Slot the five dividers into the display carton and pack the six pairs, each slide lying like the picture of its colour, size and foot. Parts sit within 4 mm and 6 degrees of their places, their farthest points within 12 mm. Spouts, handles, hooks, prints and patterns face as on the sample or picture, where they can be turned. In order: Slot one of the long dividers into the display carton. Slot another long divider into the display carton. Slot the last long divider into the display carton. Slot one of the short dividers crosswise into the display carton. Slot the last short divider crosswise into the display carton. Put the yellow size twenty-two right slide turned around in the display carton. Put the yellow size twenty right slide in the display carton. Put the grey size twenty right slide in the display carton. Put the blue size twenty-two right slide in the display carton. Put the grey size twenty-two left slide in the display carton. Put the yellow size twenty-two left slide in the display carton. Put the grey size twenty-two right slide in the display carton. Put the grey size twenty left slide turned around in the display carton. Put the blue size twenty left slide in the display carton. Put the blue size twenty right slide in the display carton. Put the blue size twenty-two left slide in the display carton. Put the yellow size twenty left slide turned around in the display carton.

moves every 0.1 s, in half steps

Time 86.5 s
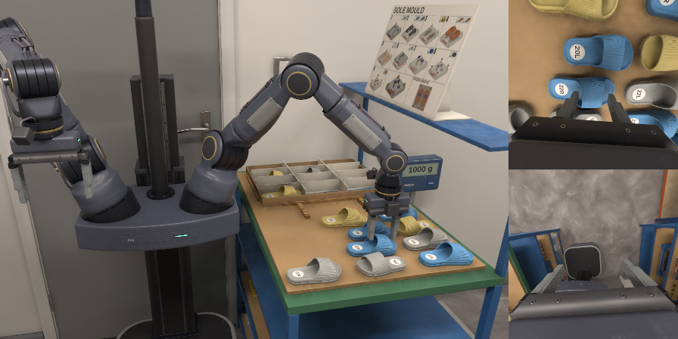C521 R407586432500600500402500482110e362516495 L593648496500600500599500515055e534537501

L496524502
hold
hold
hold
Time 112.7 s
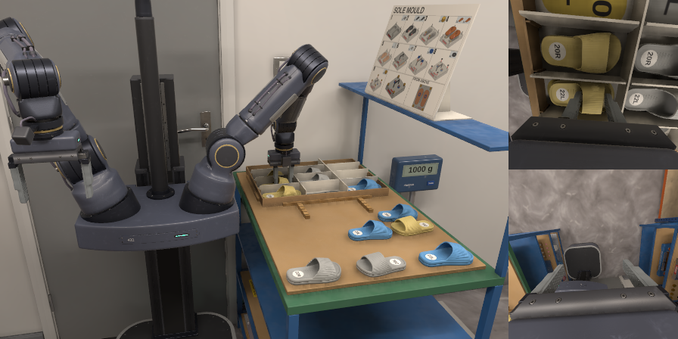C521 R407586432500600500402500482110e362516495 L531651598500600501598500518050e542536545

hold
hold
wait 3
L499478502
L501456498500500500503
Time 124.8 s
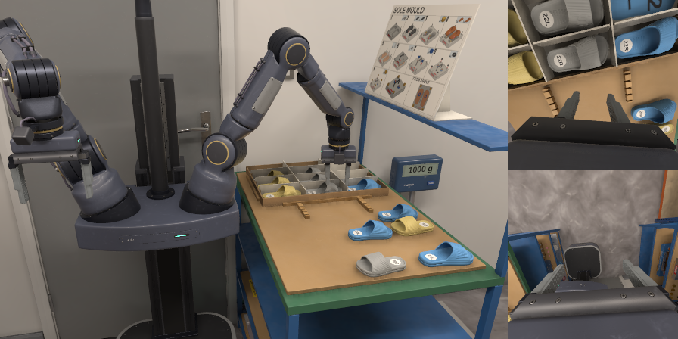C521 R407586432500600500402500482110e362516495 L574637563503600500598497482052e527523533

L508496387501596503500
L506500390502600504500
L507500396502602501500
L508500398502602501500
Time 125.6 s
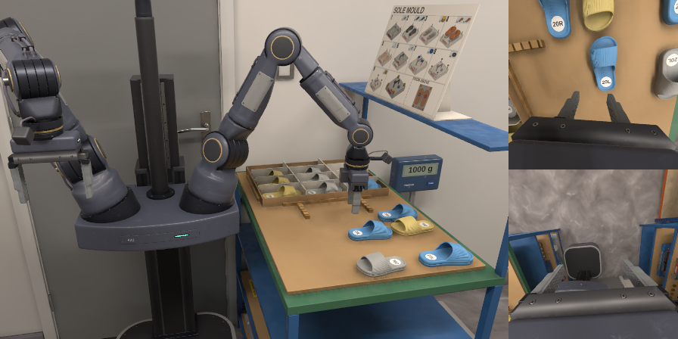C521 R407586432500600500402500482110e362516495 L578637519501600501488501401052e524522529

L505500402500602500500
L507500396499602502500
L506500393501598503500
L506502390500592500500e528524470
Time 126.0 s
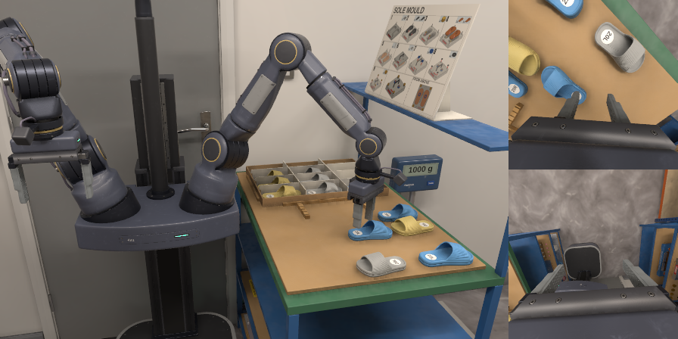C521 R407586432500600500402500482110e362516495 L579637496500600501424501435052e528525524

L505504387500582500500
L508506394500568500500
L505510413499546502500
L503514436497526501500
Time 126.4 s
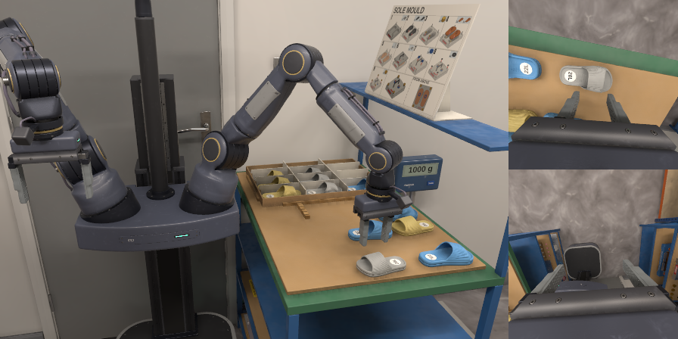C521 R407586432500600500402500482110e362516495 L581640475499600501404500473052e534531515

L501512465498510499500
L500510486
L499504497
hold
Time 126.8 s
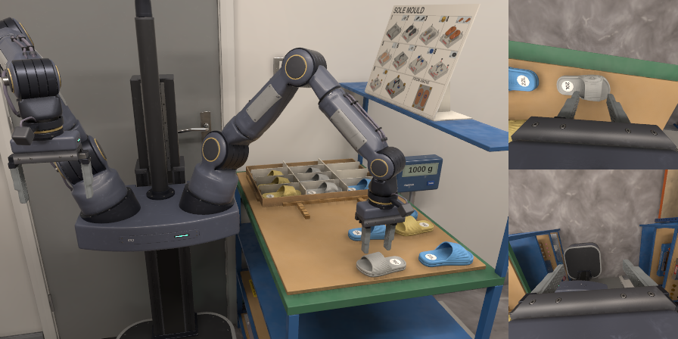C521 R407586432500600500402500482110e362516495 L581642472500600501403500476052e536533512

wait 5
L498498503
hold
hold
hold
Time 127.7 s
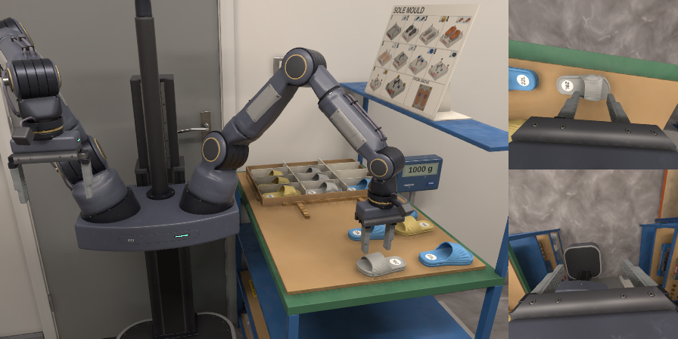C521 R407586432500600500402500482110e362516495 L581642472500600501403500476052e536533512

L500518504
L500538504
L498546503
L499540502497500501478
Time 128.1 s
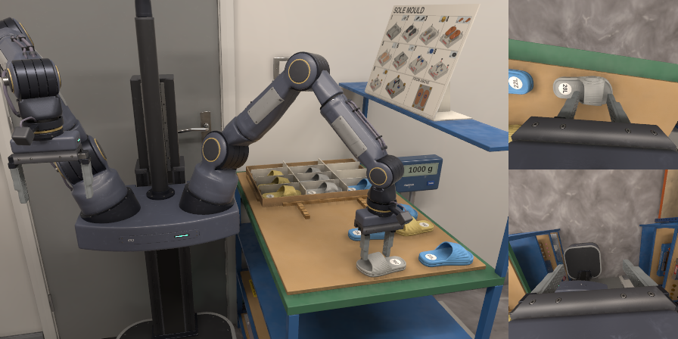C521 R407586432500600500402500482110e362516495 L581648472500600501403500476052e538536510

L496526502
L496508502
hold
L499498502
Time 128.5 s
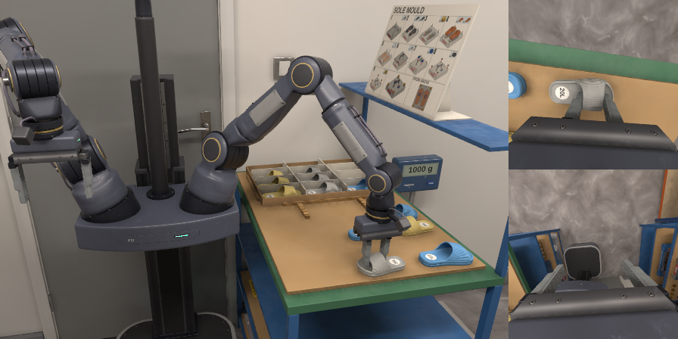C521 R407586432500600500402500482110e362516495 L581652472500600500403500476035e539538510

hold
hold
hold
hold
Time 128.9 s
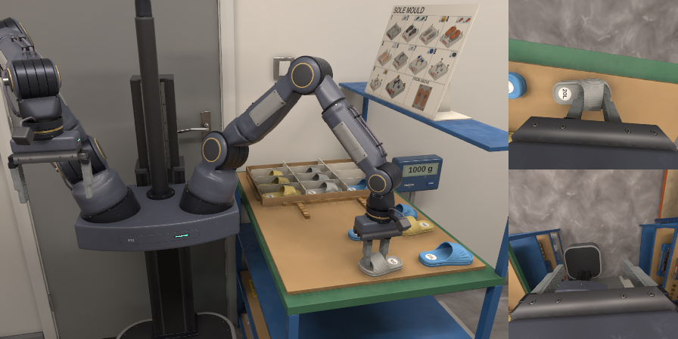C521 R407586432500600500402500482110e362516495 L581652472500600500403500476032e539538510

L498478503500500500496
L496454510500500500508
L496434533500498500500
L492428561500492500500
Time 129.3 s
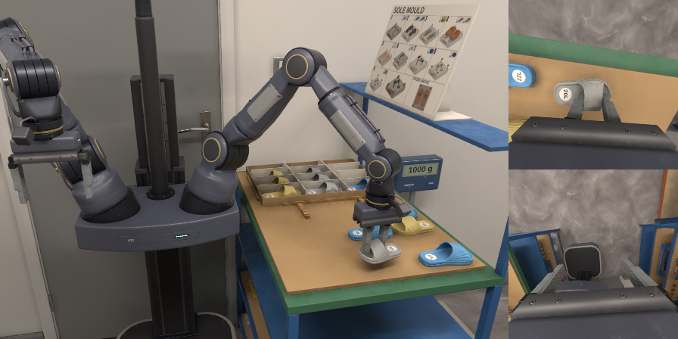C521 R407586432500600500402500482110e362516495 L581642477500600500403500475031e536533514

L489440588500478500500
L486458605500466500508
L485476609500458500500
L485486614500450500500
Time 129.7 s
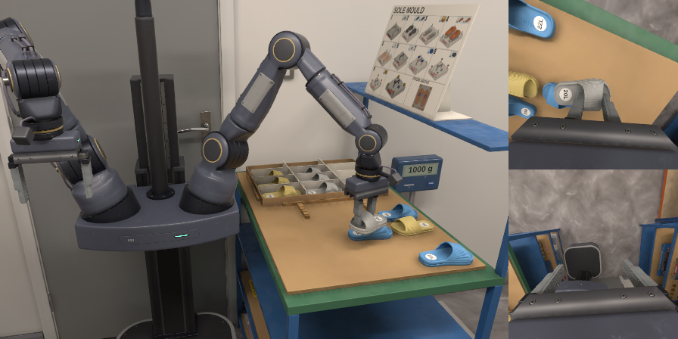C521 R407586432500600500402500482110e362516495 L578634499500600499413500450031e527524526

L486494616502444501500
L485498614502440501500
L486498616500436500500
L486498616500434500500
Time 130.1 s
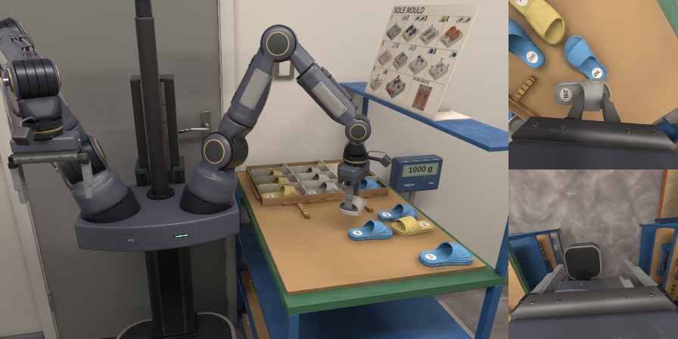C521 R407586432500600500402500482110e362517495 L575634523500600499444499417030e521520533

L486498616500430500500
L485500614500428500500
L487498615500424500500
L485500614502424501500
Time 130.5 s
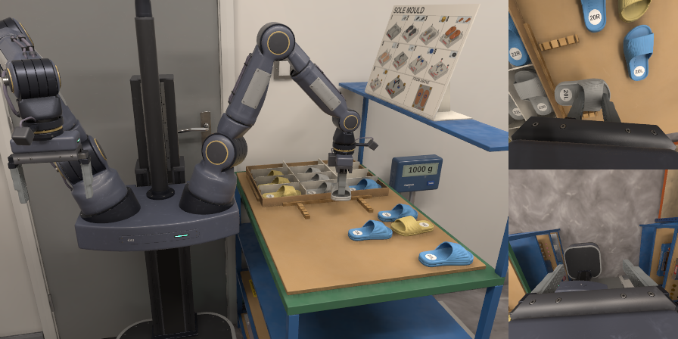C521 R407586432500600500402500482110e362517495 L572634547500600499496499400030e519519537

L485500614502424501500
L485500614502422501500
L487498615500422500500
L487498615501422498500
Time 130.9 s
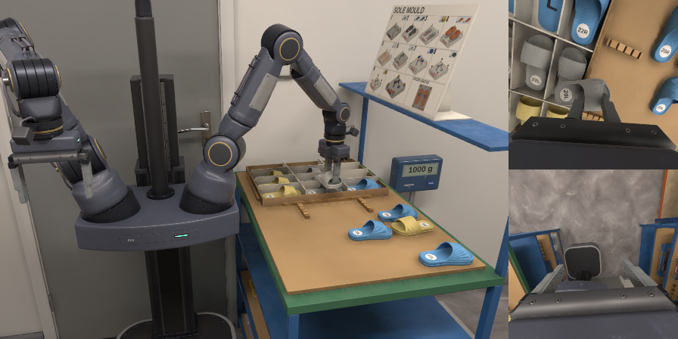C521 R407586432500600500402500482110e362517495 L570634571500600499551499414030e523521537

L485500614501426498500
L485500614500428500500
L485500614500430500500
L486500616502430501500
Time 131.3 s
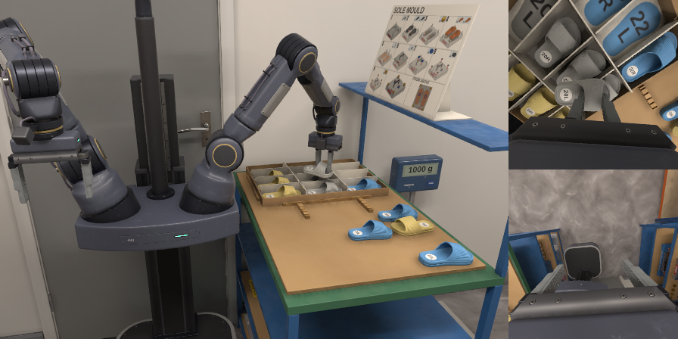C521 R407586432500600500402500482110e362517495 L567634595500600500588500453030e534528540

L486500612502436501500
L486500616500440500500
L484500615501446498500
L484502615501450498500
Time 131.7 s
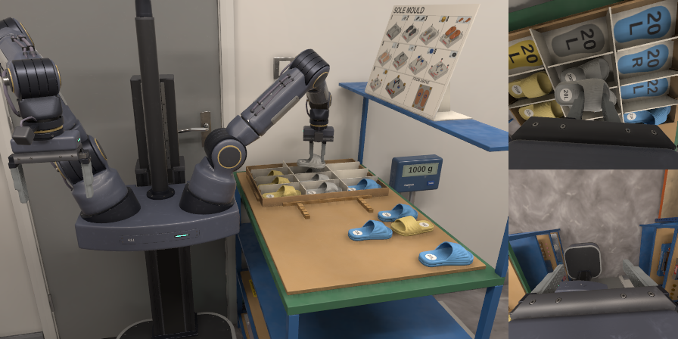C521 R407586432500600500402500482110e362517495 L564634620500600500600500494030e544540550

L485504614501456498500
L486506605500466500500
L488510587502476501500
L490514567503484499500
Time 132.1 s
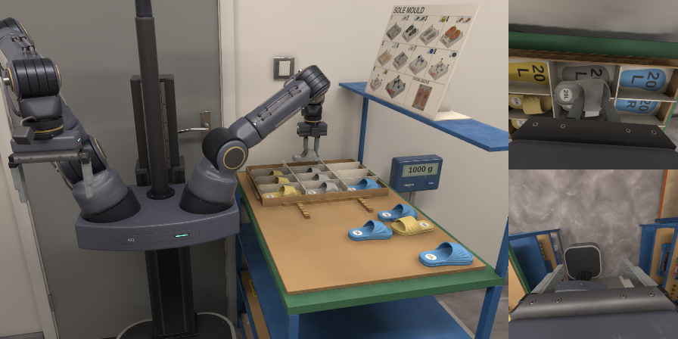C521 R407586432500600500402500482110e362517495 L561636641499600500598501518030e548553566

L495512535501494498500
L496508514
L498504503
hold
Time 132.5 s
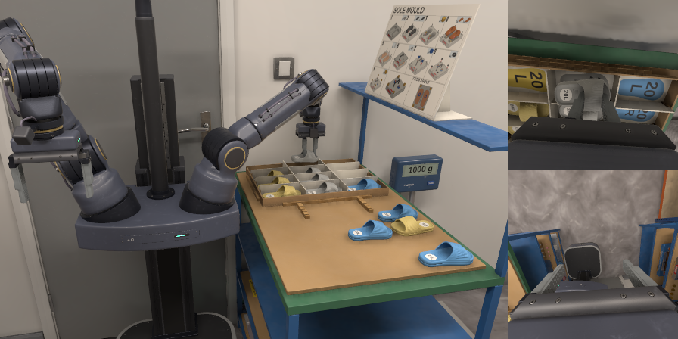C521 R407586432500600500402500482110e362517495 L561638644500600500598500519030e548556570

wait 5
L498498499
hold
hold
L499514497501504498500
L501528498500506496500
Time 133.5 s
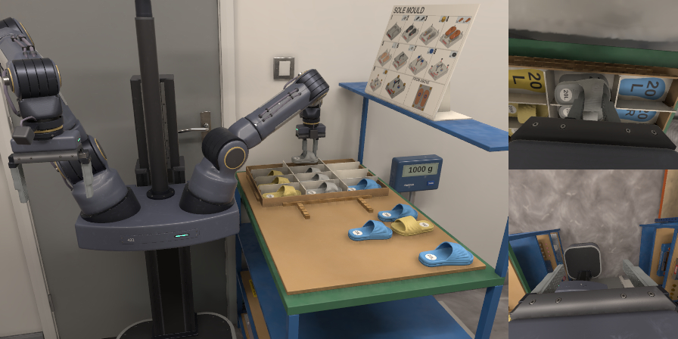C521 R407586432500600500402500482110e362516495 L561640644501600501599499517030e549556570

L501540498
L498544499500502500500
L498542499
L498532499500500500518
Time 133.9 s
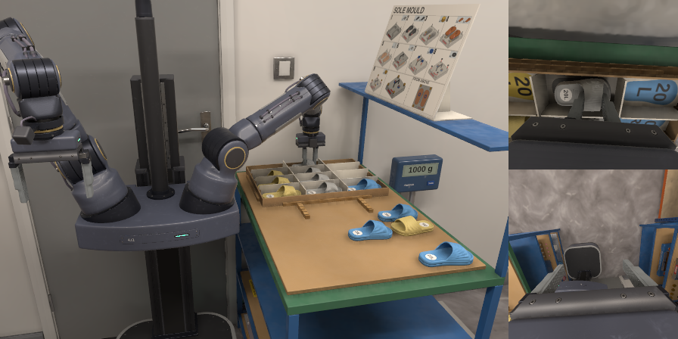C521 R407586432500600500402500482110e362517495 L561648643501600500599499516030e550560572

L497518501
hold
hold
hold
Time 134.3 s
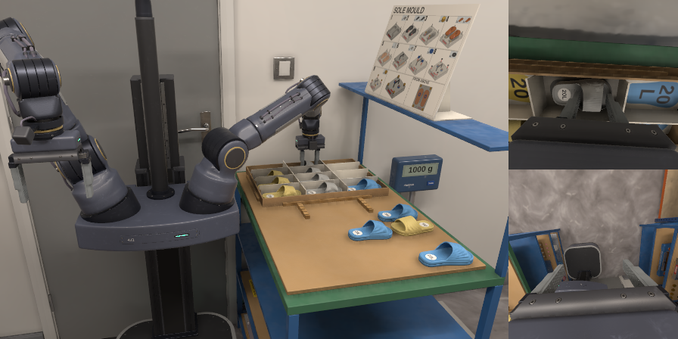C521 R407586432500600500402500482110e362517495 L561651644502600500599498516047e550561572

hold
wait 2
L498476499
L499454497
L501438487
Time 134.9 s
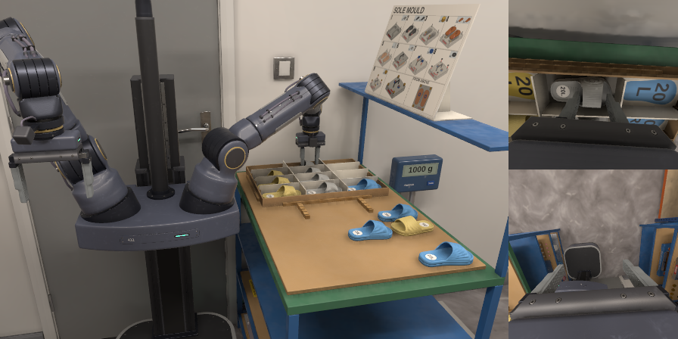C521 R407586432500600500402500482110e362516495 L561646643501600500599498516048e549558571

L507436471500500500503
L514446440
L522466410502500501500
L526482391504498500500
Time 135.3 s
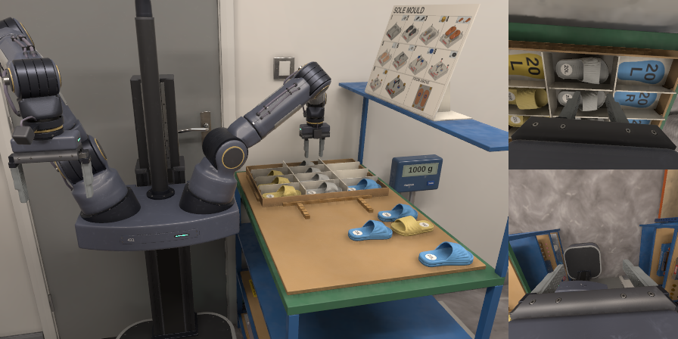C521 R407586432500600500402500482110e362517495 L565636632501600501599498516048e548548560

L528490388504498500500
L528496392503500502500
L528500392505500503500
L528502392506498502500
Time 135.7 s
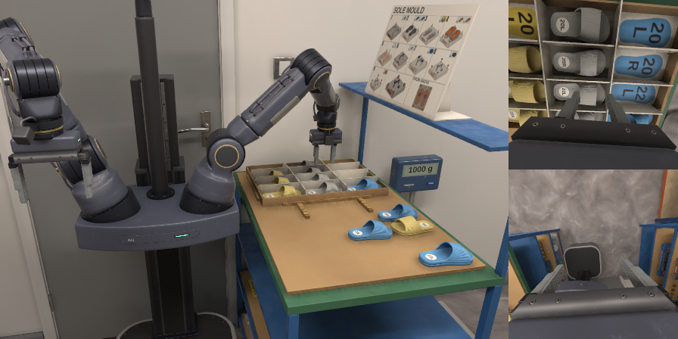C521 R407586432500600500402500482110e362517495 L571635608500600505599499517051e544538543

L528502388506498502500
L527502389506500502500
L529502391506500502500
L528500392506498502500
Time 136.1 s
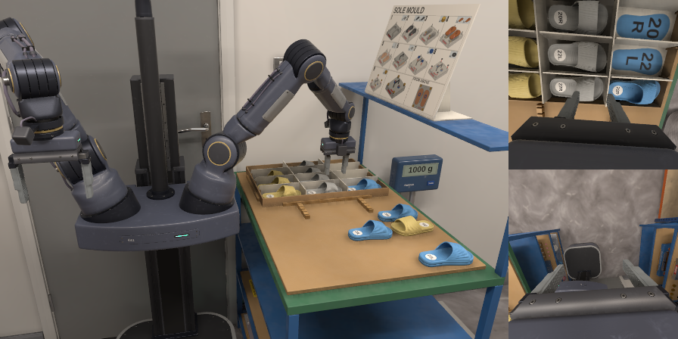C521 R407586432500600500402500482110e362516495 L577636585499599510598499517051e537531530

L527500389506498502500
L528502392506498502500
L529502391
L529502391503500502500
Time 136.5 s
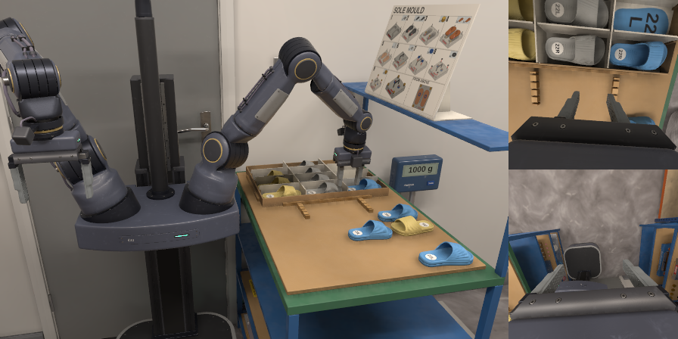C521 R407586432500600500402500482110e362517495 L584636561498599515598499519051e533529519

L526502391506500502500
L528502392506498502500
L527502394
L528506392502500501500
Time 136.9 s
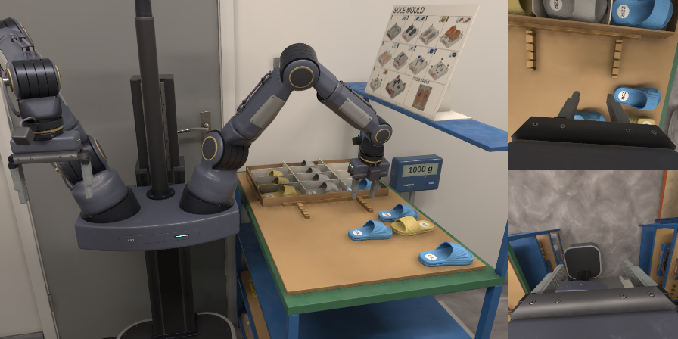C521 R407586432500600500402500482110e362516495 L590637538496598519598500519051e532533507

L526508398503500499500
L522512417
L515514439502500501500
L508514465
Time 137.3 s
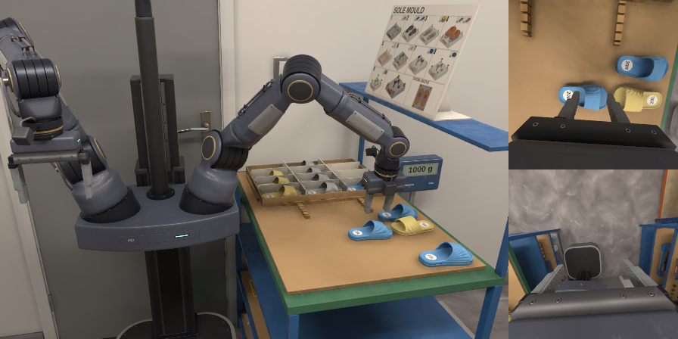C521 R407586432500600500402500482110e362516495 L595639519496598521598500520051e533539497

L502510485
L499504497498500499500
hold
hold
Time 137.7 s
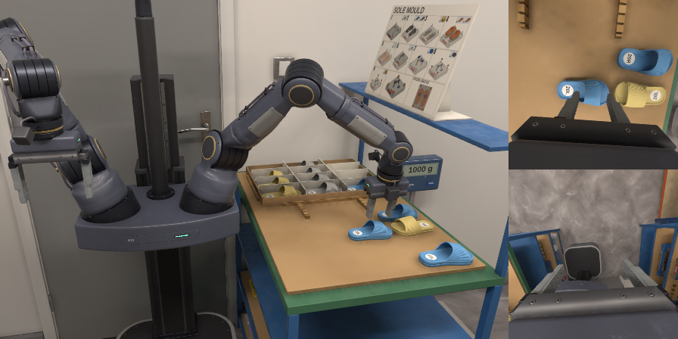C521 R407586432500600500402500482110e362516495 L596641517496598521598500519051e533540496

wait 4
L498498503
hold
L498498503
hold
hold
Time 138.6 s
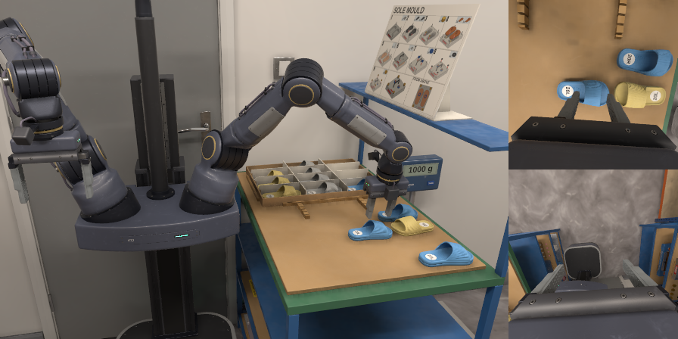C521 R407586432500600500402500482110e362516495 L596641517496598521598500519051e533540496

L499518502
L499538502
L499548502
L499542502498500499479
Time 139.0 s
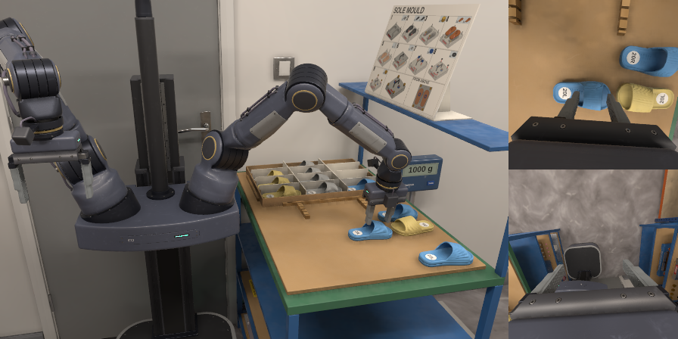C521 R407586432500600500402500482110e362516495 L596648517496598521598500520051e536544494

L498524503
L499508502
L499500502500500500500
hold
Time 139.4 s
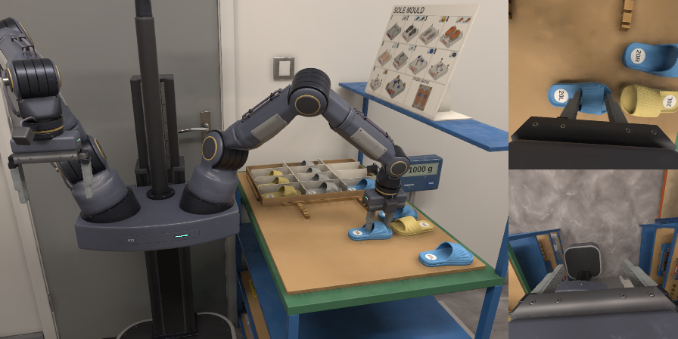C521 R407586432500600500402500482110e362516495 L596651518496598520598500520039e537545494

hold
hold
hold
L497498501500500500496
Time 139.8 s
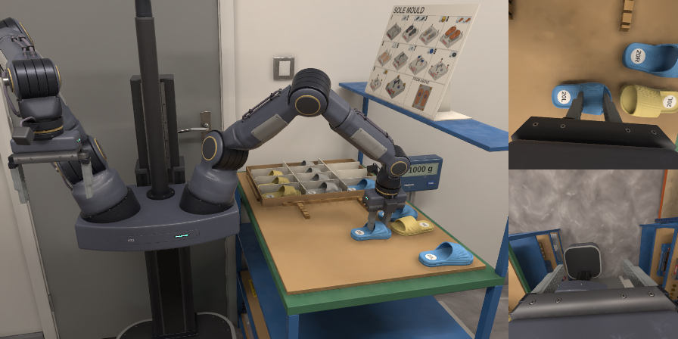C521 R407586432500600500402500482110e362516495 L596651518496598520598500520033e537546494

hold
hold
hold
L498478503
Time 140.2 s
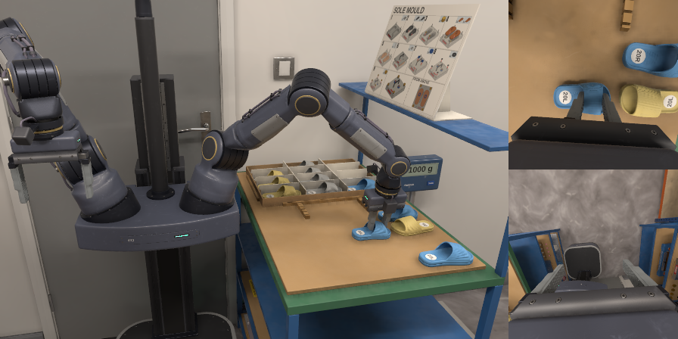C521 R407586432500600500402500482110e362516495 L596651518496598520598500520032e537546494

L499454509
L499434532
L496426559
L496436585499500497500
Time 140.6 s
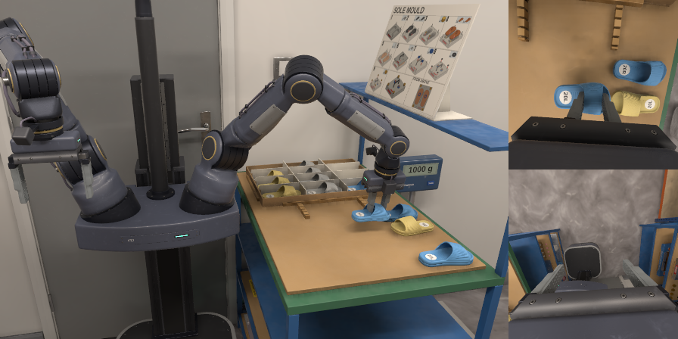C521 R407586432500600500402500482110e362516495 L596637526496598520598500519031e534538499

L497452602502500494500
L498470612503500492500
L498478615503500492500
L497486617501500491500
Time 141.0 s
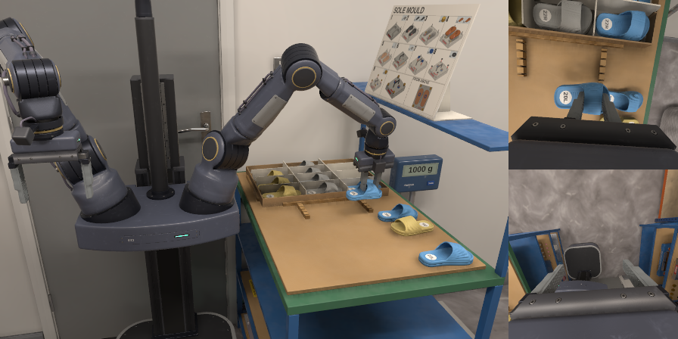C521 R407586432500600500402500482110e362516495 L595632549502598521598494519031e533533510

L497492617502500489500
L498494612502500489500
L498492615504500490500
L498492615502500489500
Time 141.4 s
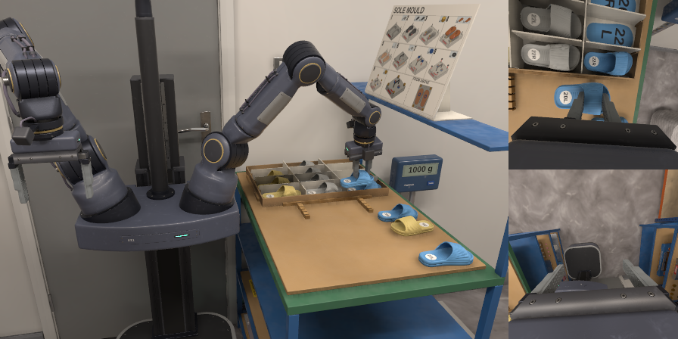C521 R407586432500600500402500482110e362517495 L595631574509597523597487519031e536532520

L497492617503500488500
L497492614503500488500
L498492615502500489500
L499492618502500489500
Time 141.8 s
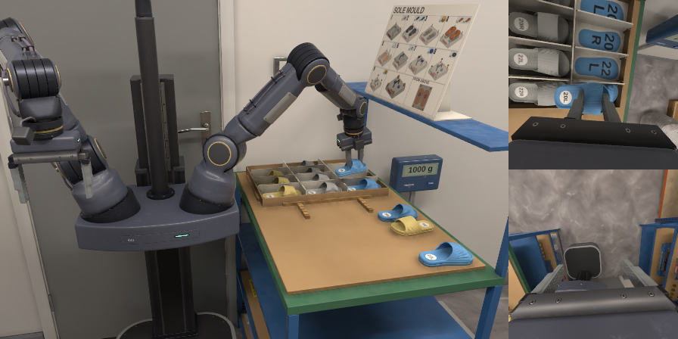C521 R407586432500600500402500482110e362517495 L595629598517596524596479519031e540534531

L497492617502500489500
L497492614502500489500
L497492614502500489500
L498494612504500490500
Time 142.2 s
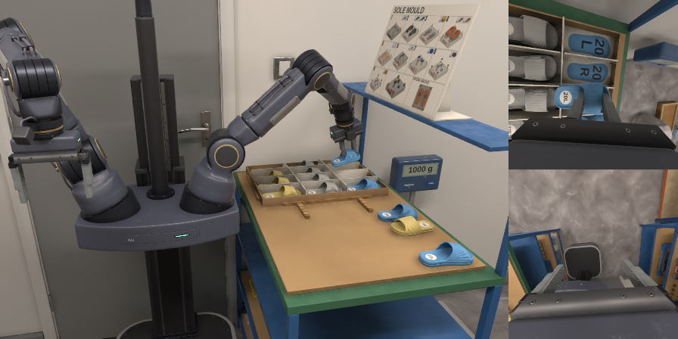C521 R407586432500600500402500482110e362517495 L595628622523594525594472519031e545539544

L497494617504500490500
L498498615503500492500
L499500606502500494500
L501506584500500496500
